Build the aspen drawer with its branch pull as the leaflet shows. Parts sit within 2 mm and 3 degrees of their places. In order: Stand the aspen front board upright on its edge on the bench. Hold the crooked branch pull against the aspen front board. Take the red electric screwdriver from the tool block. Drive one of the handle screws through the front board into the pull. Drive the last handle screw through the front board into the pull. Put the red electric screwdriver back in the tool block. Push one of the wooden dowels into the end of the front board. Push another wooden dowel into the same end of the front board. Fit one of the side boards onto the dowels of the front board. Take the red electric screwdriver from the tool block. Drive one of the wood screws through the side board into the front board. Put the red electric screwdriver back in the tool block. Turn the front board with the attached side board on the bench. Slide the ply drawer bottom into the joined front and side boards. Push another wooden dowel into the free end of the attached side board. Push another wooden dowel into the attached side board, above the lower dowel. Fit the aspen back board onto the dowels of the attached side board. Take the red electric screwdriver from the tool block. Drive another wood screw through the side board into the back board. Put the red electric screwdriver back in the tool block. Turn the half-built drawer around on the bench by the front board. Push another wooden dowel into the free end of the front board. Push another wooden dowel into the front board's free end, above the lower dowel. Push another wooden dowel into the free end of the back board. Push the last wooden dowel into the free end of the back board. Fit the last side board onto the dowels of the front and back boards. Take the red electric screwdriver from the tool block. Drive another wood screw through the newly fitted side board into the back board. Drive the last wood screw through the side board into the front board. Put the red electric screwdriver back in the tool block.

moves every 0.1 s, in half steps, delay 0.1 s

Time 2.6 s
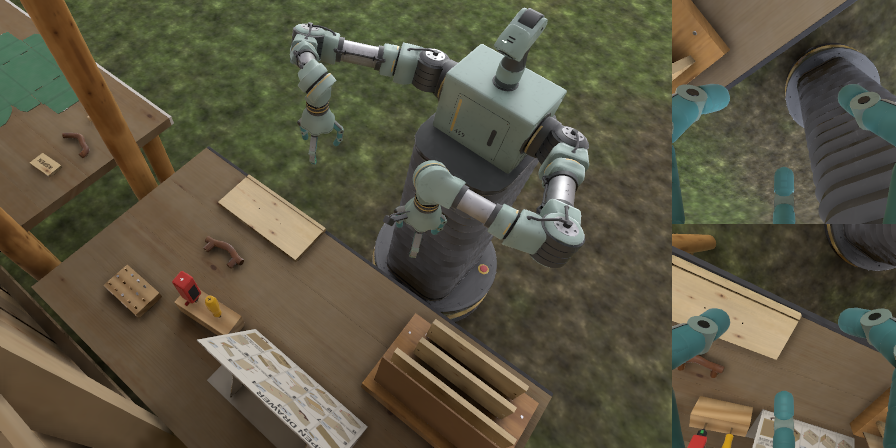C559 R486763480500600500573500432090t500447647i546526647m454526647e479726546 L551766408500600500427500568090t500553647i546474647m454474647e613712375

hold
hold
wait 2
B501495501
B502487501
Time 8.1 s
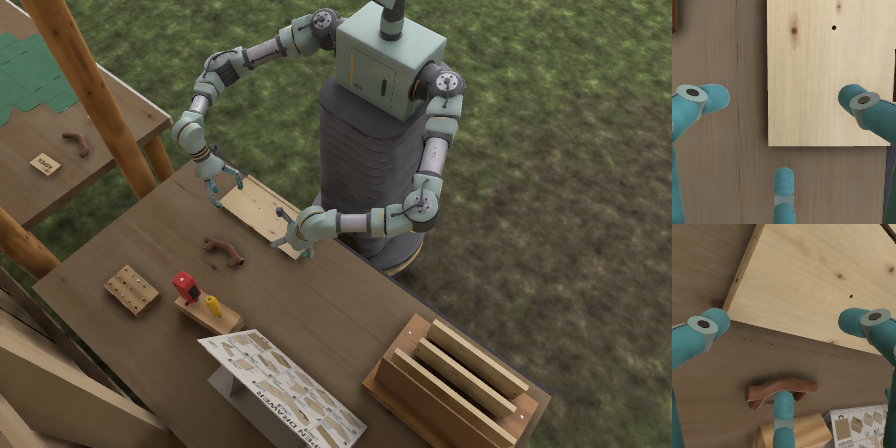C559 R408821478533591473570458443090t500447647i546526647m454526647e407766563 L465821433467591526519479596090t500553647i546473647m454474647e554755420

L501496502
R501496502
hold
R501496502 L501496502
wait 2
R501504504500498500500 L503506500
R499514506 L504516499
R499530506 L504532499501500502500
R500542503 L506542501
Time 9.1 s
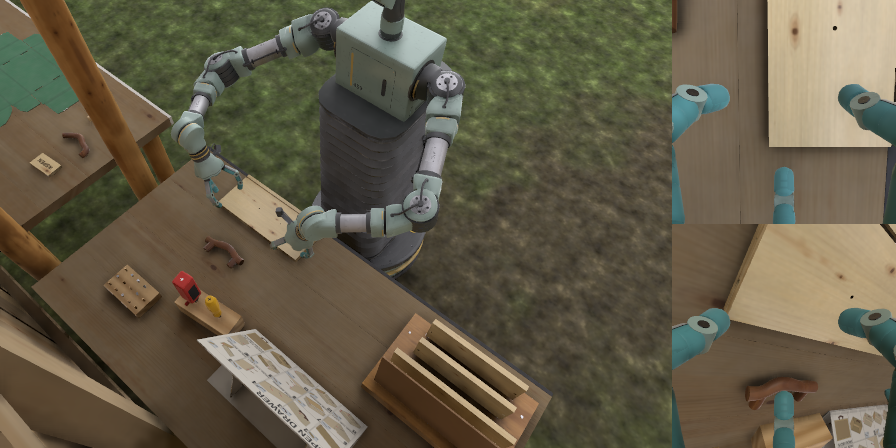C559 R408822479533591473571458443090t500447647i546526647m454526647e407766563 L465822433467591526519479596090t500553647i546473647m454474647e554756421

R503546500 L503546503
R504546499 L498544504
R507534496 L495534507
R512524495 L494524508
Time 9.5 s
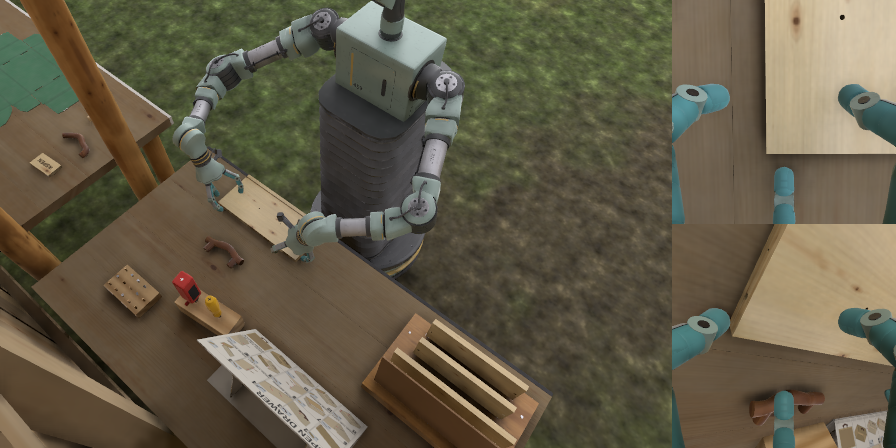C559 R408828479533591474571458443090t500447647i546526647m454526647e409769562 L465829433467590527519478596090t500553647i546473647m454474647e554760422

R513514494 L492512509
R513506494 L492506509
R512500493 L493502511
R512498493 L493500511
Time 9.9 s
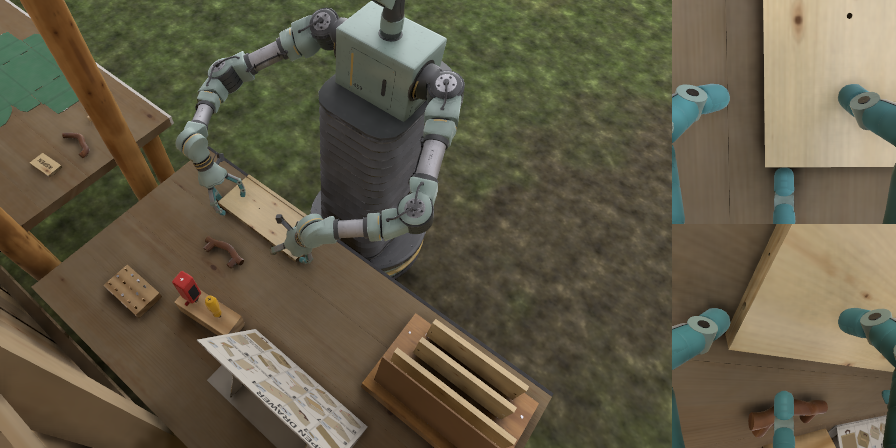C559 R409832478533591473571458443090t500447647i546526647m454526647e410771561 L463832434467590527519479596090t500553647i546473647m454474647e552762423

R512496493 L492498509
R512496493 L492496509
R512496493 L492496509
R512498493 L492498509
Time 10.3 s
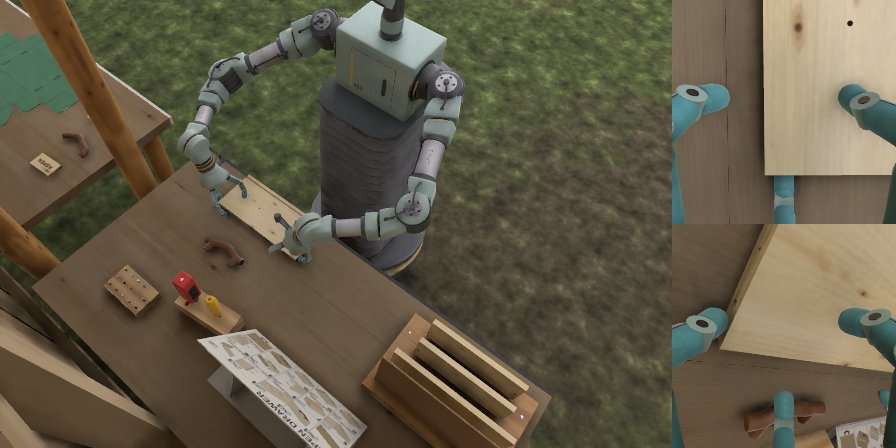C559 R410832477533591474571458443091t500446647i546526647m454526647e410771560 L462832435467590527519479596091t500553647i546473647m452473646e551762423

R513498494t500503500 L493498511m504502501
R513498494
Rt500506500 L496500508m507503501
Rt500508500 Lm509504501
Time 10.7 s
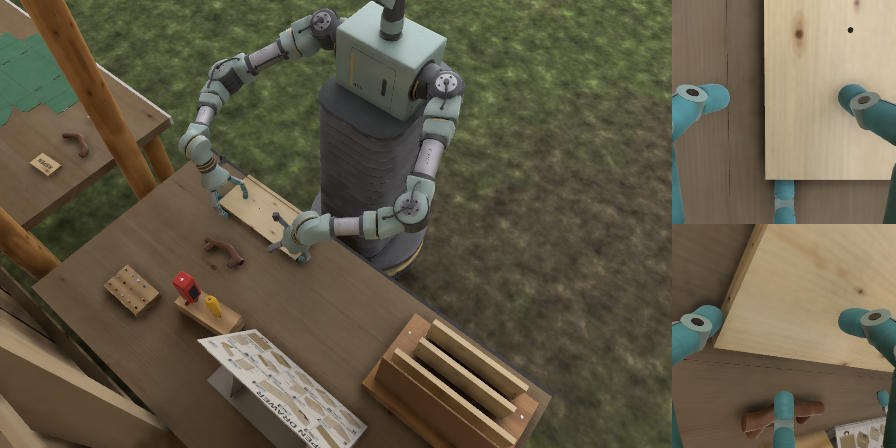C559 R411832476532591474571458443093t500442646i546526647m454526647e410771560 L461832435467591526519479596094t500553647i546473647m449471646e550762423

Lm510505501
Rt500510501 Lm511506501
Rt500511501 Lm512506501
Rt500512500 Lm513507501
Rt500513500 Lm514507500
R509494498t500514500 L496496508m515508500
R510488497 L496490508m516508500
R510480497t500514500 L496480508m516509500
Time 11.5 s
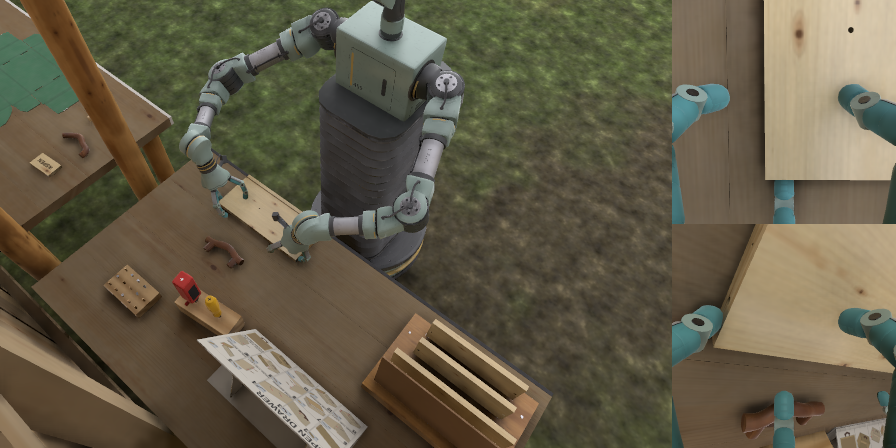C559 R411832476532591474571459443093t500443647i546526647m454526647e410771559 L461832435468591526518479596094t500553647i546473647m449471646e549762423

R510470497t500515499 L496470508m517509500
R510458497t500516499 L496458508m518510500
R510448497 L496448508m519511500
R512434495t500516499 L496434508m520511499
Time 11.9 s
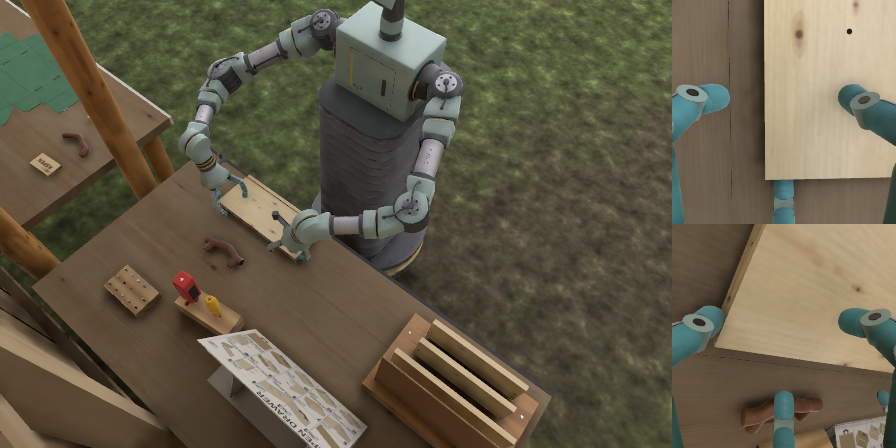C559 R411829476532591474571459443092t500444647i546526647m454526647e409770560 L461829435468591526518479596094t500553647i546473647m450471646e550760423

R511422494t500517499 L496422508m520512499
R511410494 L496410508m521512499
R512404495t500518499 L496404508m522512499
R512398495 L496398508m523512498
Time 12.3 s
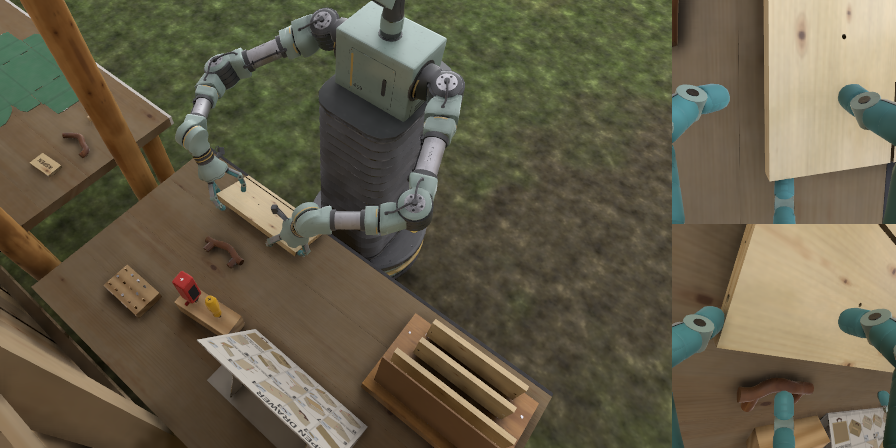C559 R411820476532591474571459443092t500444647i546526647m454526647e407765561 L462820435468591526518479596093t500553647i546473647m450472646e551754421

R513396497496498498500t500519498 L495396509499502506500m523512498
R514396498488498505500 L497396513492502512500m524512498
R517398502481498511500t500519498 L500398516484502518500m524513498
R523402499473498517500t500519498 L507402515475500523500m525513497e537462488
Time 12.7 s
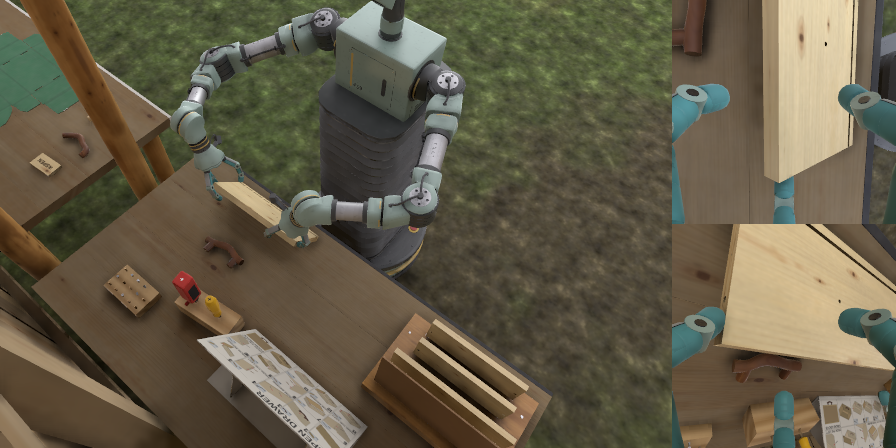C559 R411806476531591473571459443091t500445647i546526647m454526647e405758561 L462806435467591525519480596093t500553647i546473647m450471647e552746419

R528408493468494521500t500519498 L515408511472498526500m525514497e547466487
R537424472467490522500t500520498 L530424501471494527500m526515497
R544444450464484522500 L545444489469490528500
R557468424465478521500 L563468476468484527500m526516496
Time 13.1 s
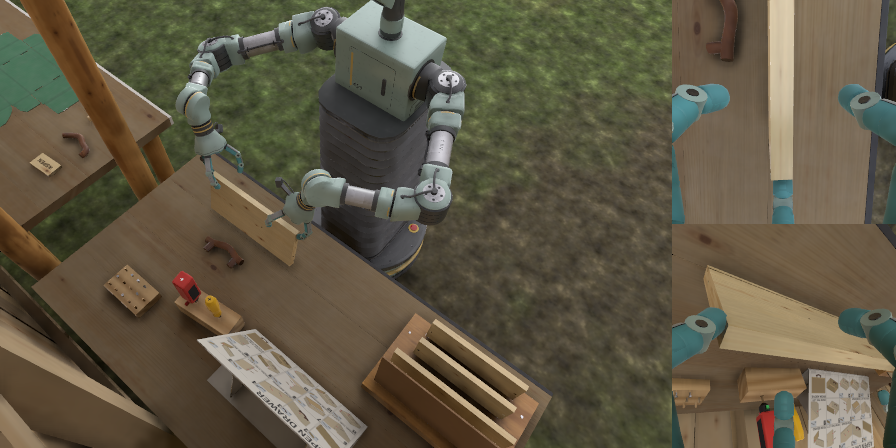C559 R412793476522590462576460449091t500446646i546526647m454526647e404755567 L464793435457590512518496598093t500553647i546473647m451471647e559740417

R565484407464474519500 L576482466469478526500m527516496
R570490393473472515500t500520498 L581488456475476520500
R570494384482470507500 L581492453486476514500m528514496
R569494380491470502500 L578492450494476508500
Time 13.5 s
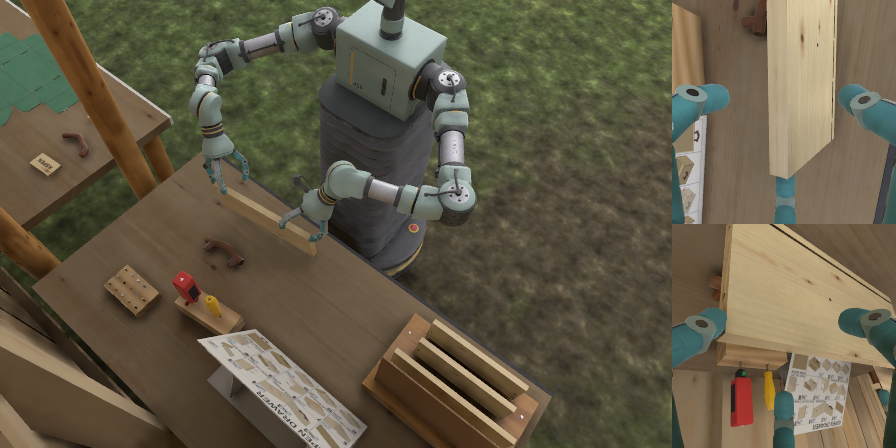C559 R419790464517585450585462464091t500446646i546526647m454526647e405757562 L474790429447585493507513599092t500553647i546473647m451473646e574739416

R570494377494468499500t500521498 L577494449499474506500m528514495
R572494377496468498500 L574492449501474504500m529515495
R575494378497468497500 L573492447501474504500
R575494378497468497500 L570490447498474504500
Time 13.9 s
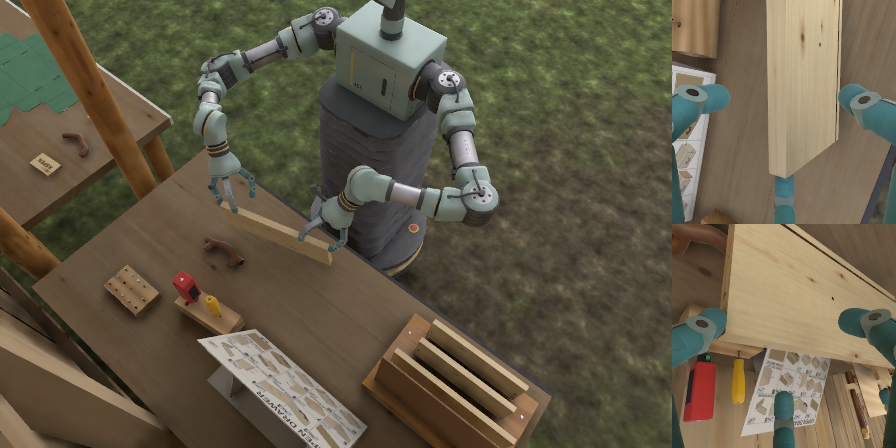C559 R426790447522584450590463478091t500446646i546526647m454526647e409757545 L487790420447583483493516599091t500553647i546473647m452473646e587739416

R577494376497470497500 L569492445498476504500m529515495
R578494381497470497500t500521498 L566492448498476504500
R574494389497472497500t500522498 L561492452498478504500
R567494408497476497500 L549490462498482504500
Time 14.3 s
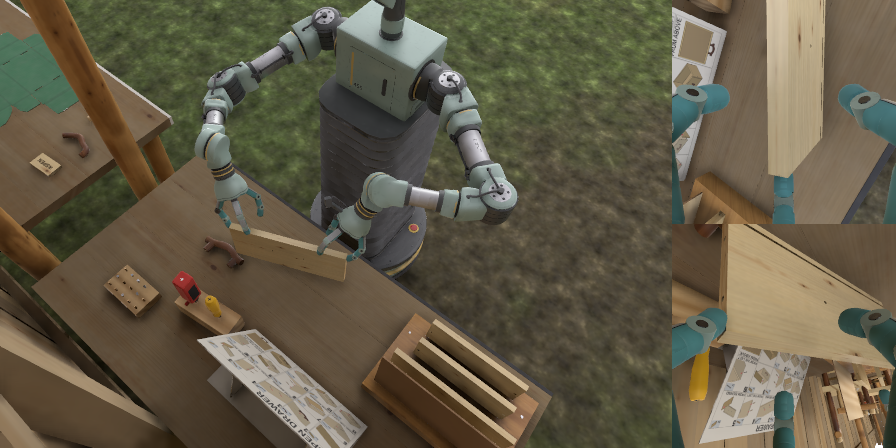C559 R435790429529584454592462491091t500446646i546526647m454526647e418753526 L499790411450583476479516597091t500553647i546473647m453473646e598739418

R556494430497480497500 L532490473498486504500m529515495
R542494457 L514490486
hold
R523494494497494497500 Lm529516495
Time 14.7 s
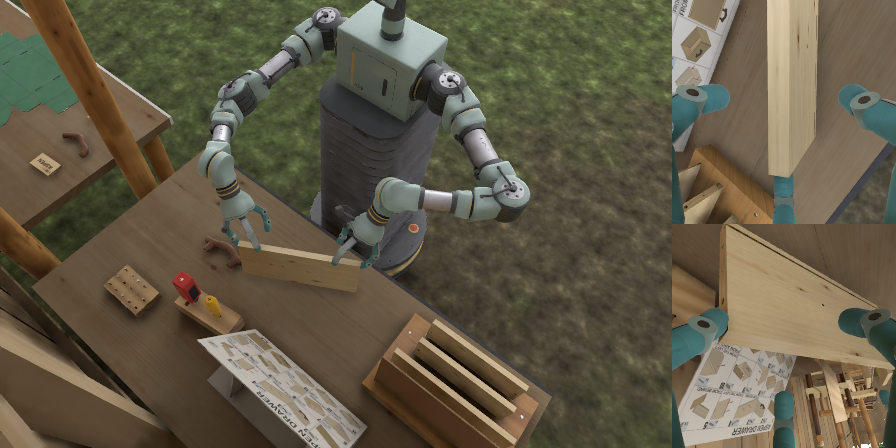C559 R442790417534584457593463500090t500447647i546526647m454526647e428750513 L507790405453583471470516594091t500553647i546473647m453472646e605739420

R520494499 Lm530516495
Lm530516495
hold
hold
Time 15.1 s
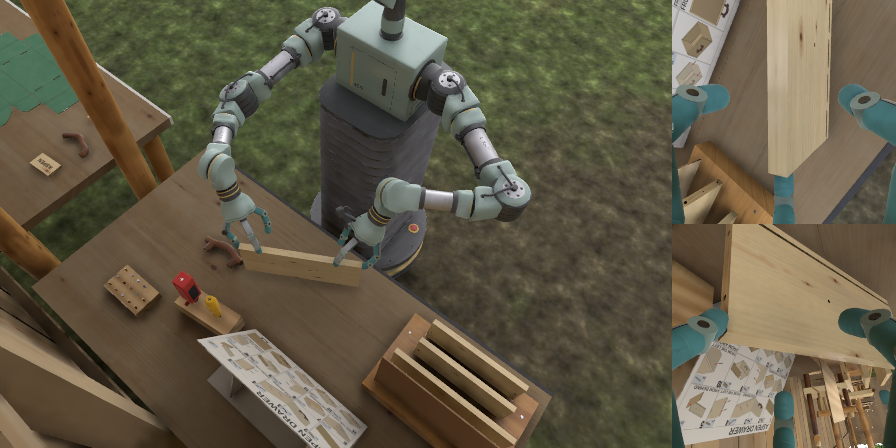C559 R442790416534584457593463501090t500447647i546526647m454526647e429749512 L507790405453583470469516594090t500553647i546473647m454473646e605739420

hold
Lm529516495
hold
R520496502 L487492506
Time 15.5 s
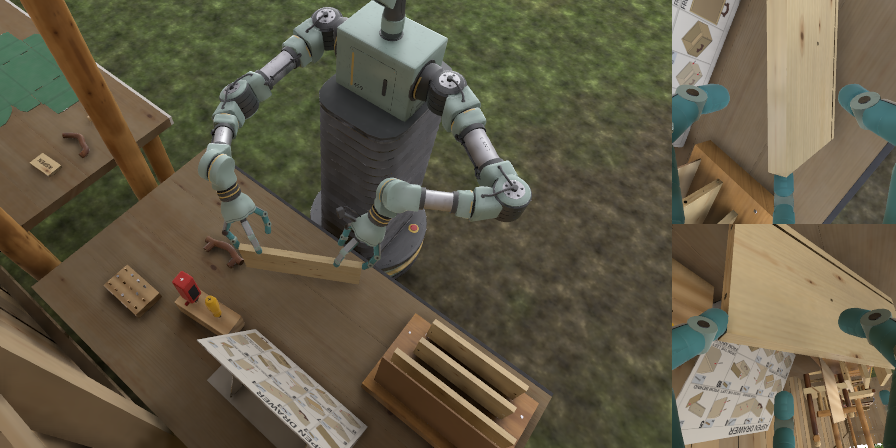C559 R442790416533584457593463501090t500447647i546526647m454526647e429749512 L507790404453583470469516594090t500553647i546473647m454473646e605739420

R521500501501496494500 L488498505500504503500
R523508502502496496500 L488504505503504503500
R524518504503496495500 L489514506
R524526504 L488522507503504503500
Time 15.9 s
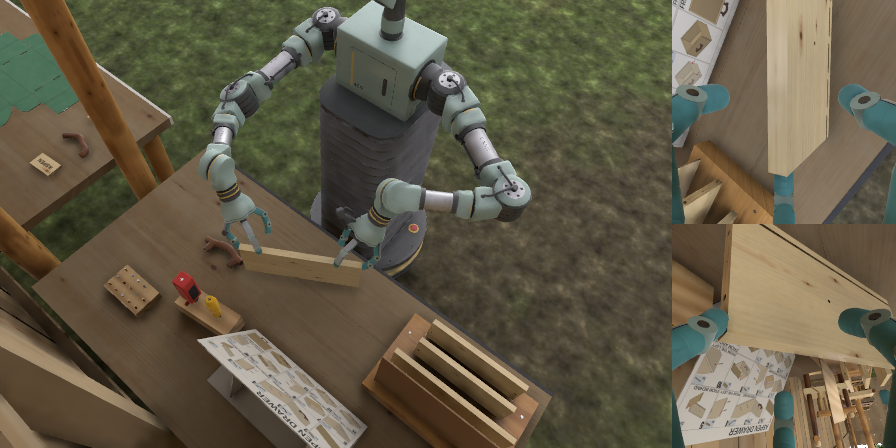C559 R442790416534584457593463501090t500447647i546526647m454526647e429749511 L507791404454584471469516594090t500553647i546473647m454474646e605739420

R524532504503498495500 L488528507503504503500
R524534504503498495500 L488530507503504503500
R523528502503498495500 L487526506504504505500
R523522502503496495500 L488520505504504505500
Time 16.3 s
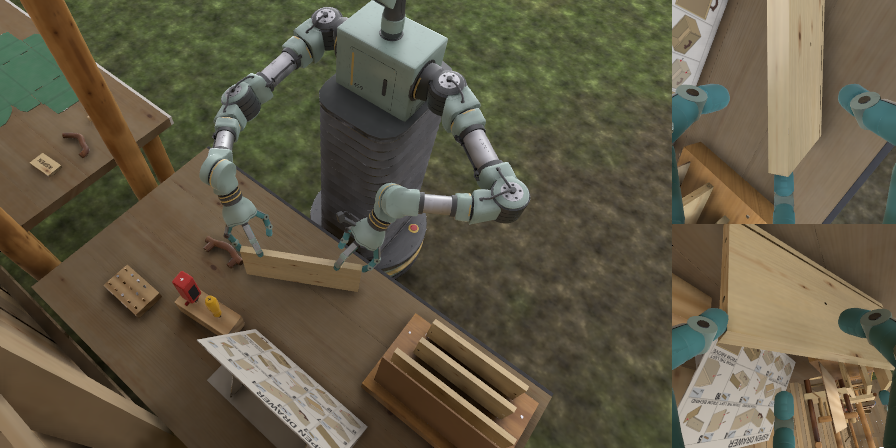C559 R442795416534585459593463499090t500447647i546526647m454526647e430751511 L508796404454584473469514594090t500553647i546473647m454474646e605741420

R523516502 L488512505
R521510501 L487506506
R521506501
R520502502 L488498507m528516495
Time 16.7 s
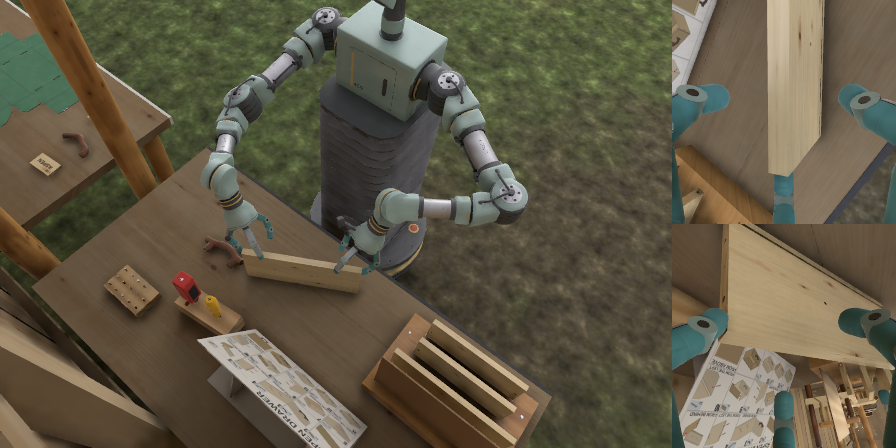C559 R442799416534585460593462499090t500447647i546526647m454526647e431753510 L508800404454585475469512594090t500553647i546473647m455473646e606743420

hold
R518498503 L492496506m526516495
R514498501 L495496504m525516495
R510496502 L500496503m524516495
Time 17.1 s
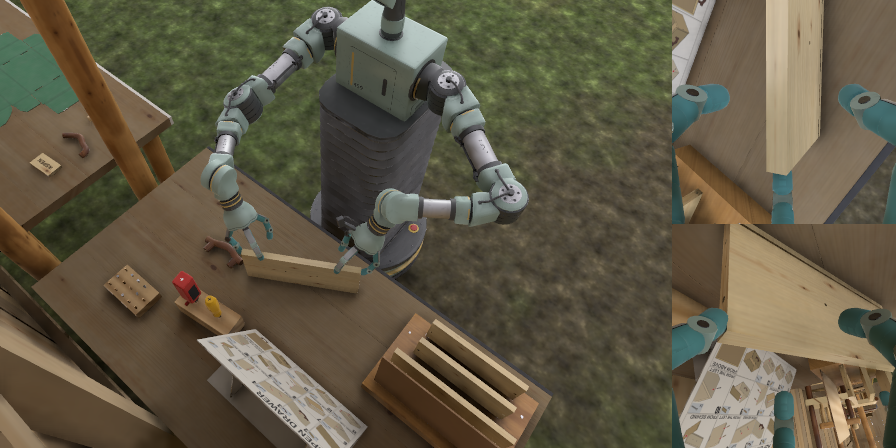C559 R442800416534585460593463499090t500447647i546526647m454526647e431753510 L508800404454585474469512594088t500553647i546473647m457474646e606743420

R504496505 L505494503m522515496
R499496506 L510494502
R492494506 L514492501m518511496
R488494507t500516498 L517492502m516509497
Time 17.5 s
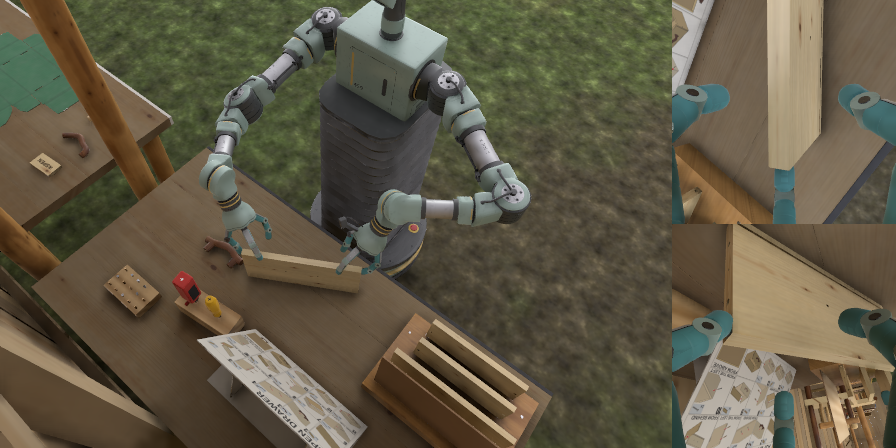C559 R441800416535585461593462499087t500451647i546526647m454526647e431753510 L510800404453585475470512595084t500553647i546473647m461479646e608743421

R489494506t500512498 L514492501m513507497
R495494507t500507499 Lm509504498
Rt500503499 Lm504501499
Rt500499500 Lm500498500
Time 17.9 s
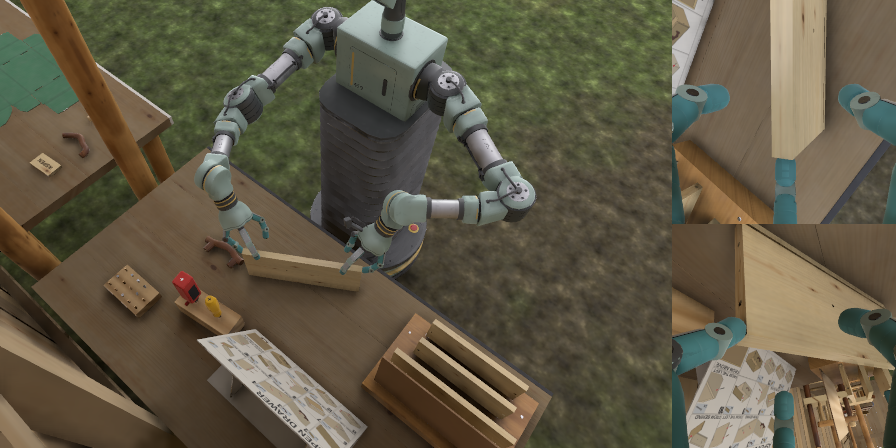C559 R439800417536585461592461500081t500460646i546526647m454526647e431752510 L512800404452584475470511595078t500553647i546473647m469484645e611743422

R501496504t500497500 Lm497496501
Rt500495500 Lm495495501
Rt500493500 Lm493494501
Rt500491501 Lm489494501
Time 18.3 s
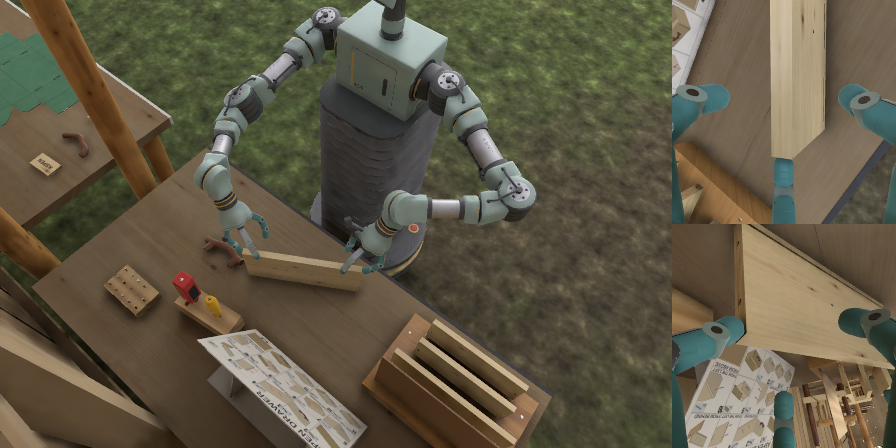C559 R439799417536584461592461500083t500457646i546526647m454526647e431752510 L512800404452584475470511595081t500553647i546473647m467480646e611743422

R498498507t500492501 L498498504m490495501
hold
R496498508
hold
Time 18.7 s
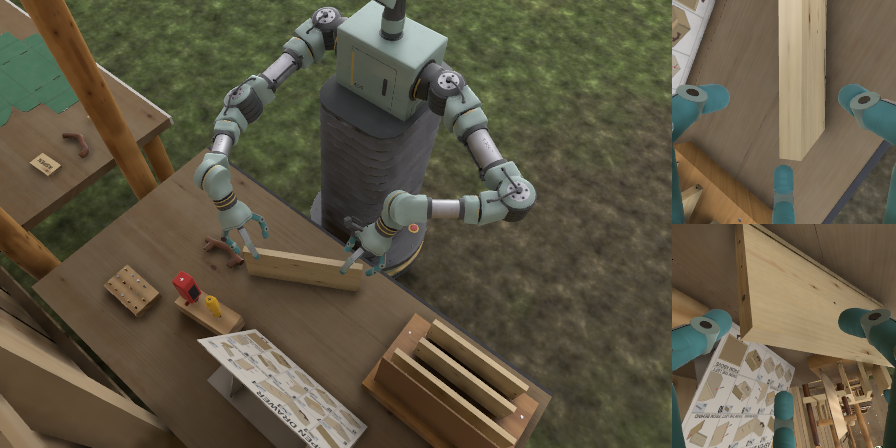C559 R439799417536584461592461500089t500448647i546526647m454526647e431752510 L512800404452584475470511595089t500553647i546473647m456474647e611743422

hold
hold
hold
R499486506 L503484503
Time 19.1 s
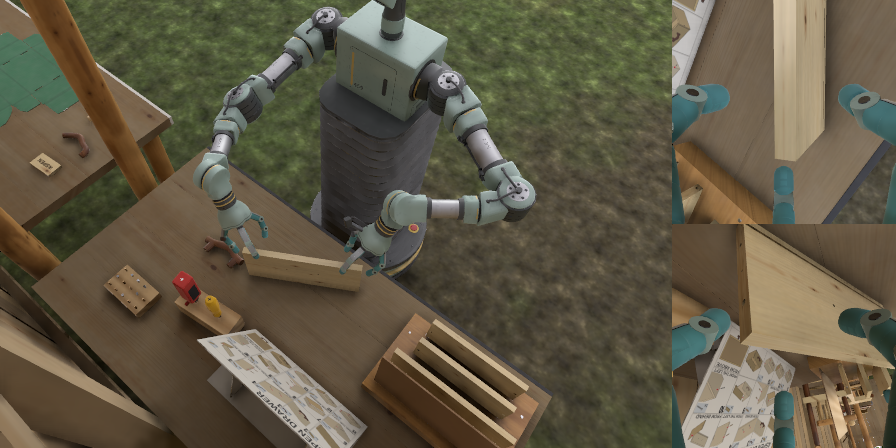C559 R439800417536584461592461500090t500448647i546526647m454526647e431752510 L512800404452584475470511595090t500553647i546473647m455474647e610743422

R497472505 L505468503
R492450506500502500500 L510442502499500498500
R485432510 L513424503
R470428520 L515422503
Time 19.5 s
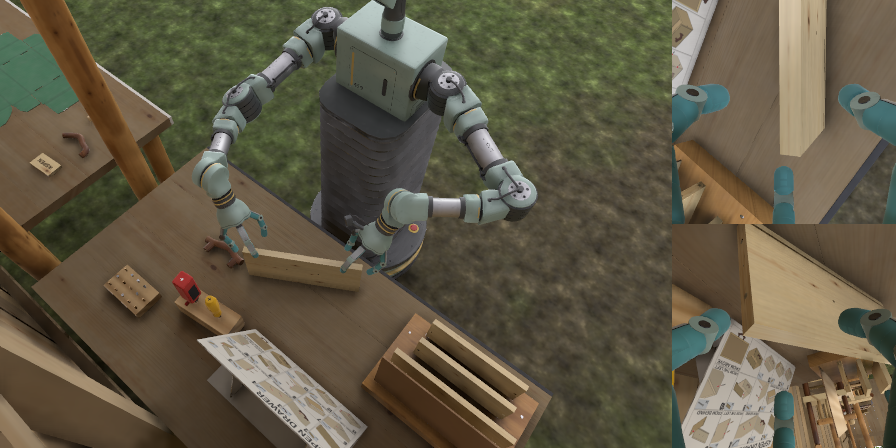C559 R438797417536584461592461500090t500448647i546526647m454526647e431751510 L512797404452584475470511595090t500553647i546473647m455474647e611742422

R453434534 L513434503
R431452555 L508456504502502499500
R412470573
R400484583
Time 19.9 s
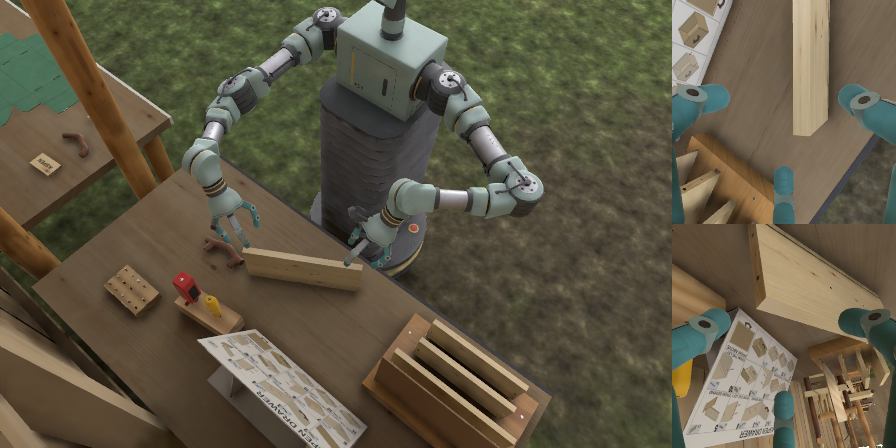C559 R432787421536585460592461500090t500448647i546526647m454526647e427745513 L515787404452584475471512595090t500553647i546473647m455474647e613738423

R400492586e454502557
R415496576 Le495496497
R435498559
R461498538
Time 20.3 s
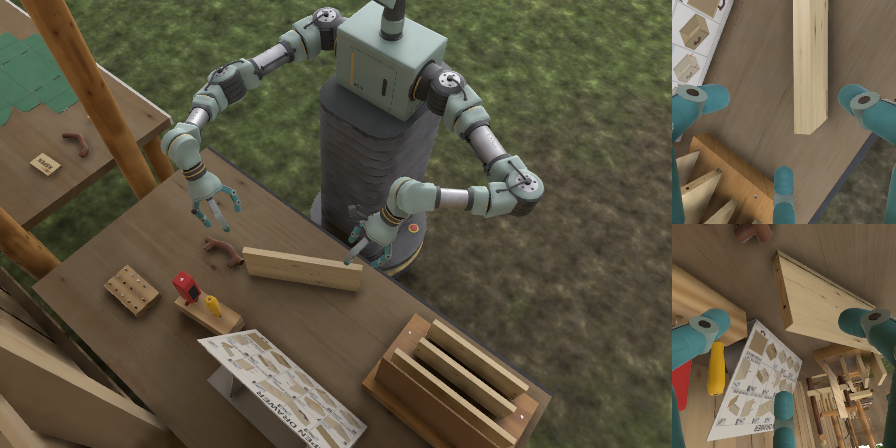C559 R418786432536584460592461500090t500448647i546526647m454526647e419745523 L514786404453585476471511595090t500553647i546473647m455474647e613737423

hold
hold
hold
hold
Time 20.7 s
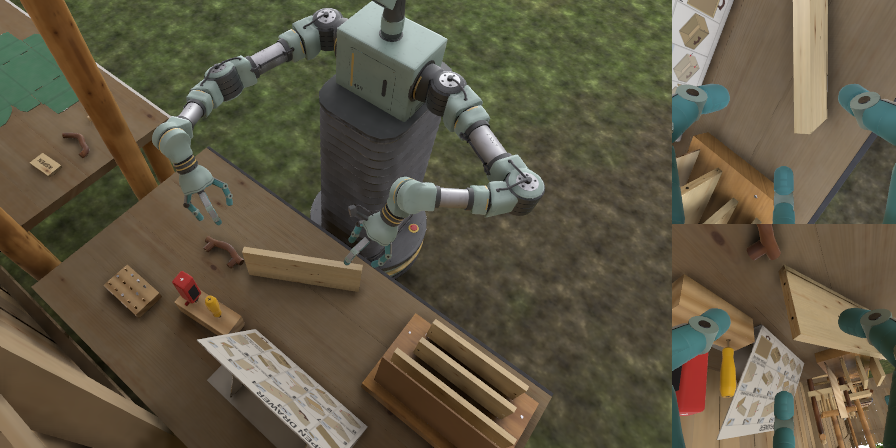C559 R413786436536584460592460500090t500448647i546526647m454526647e417745526 L515786404453585476471511595090t500553647i546473647m455474647e613737423

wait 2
B501497502
B506489507
B512477515
R494500505 B519465524
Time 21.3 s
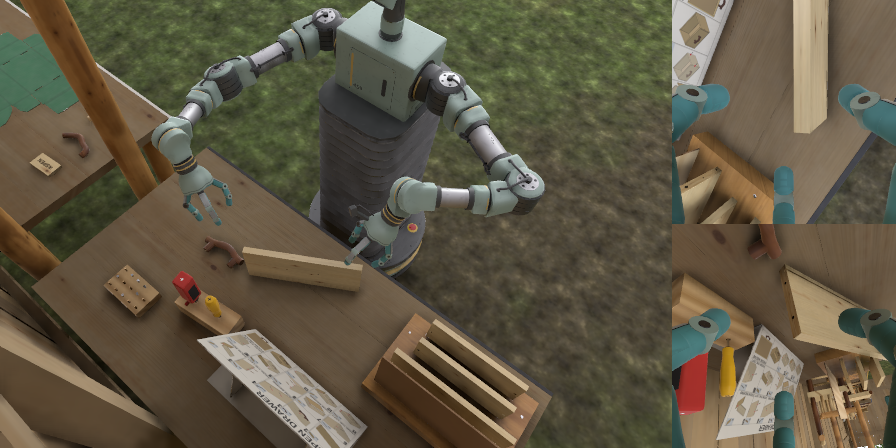C559 R412785435536585461592461501090t500448647i546526647m454526647e415745525 L515786404452584475470511595090t500553647i546473647m455474647e612737424

B525455531
B530447536
B533442539
B534441541
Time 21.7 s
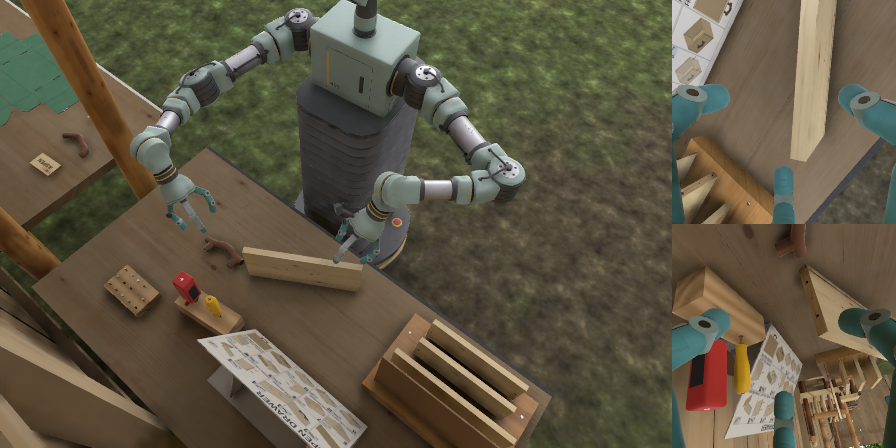C559 R400786428540584464591460509090t500448647i546526647m454526647e399745518 L505786406455585471462511592090t500553647i546473647m455474647e602737432

B534442540
B531446537
B527452533
B522461527
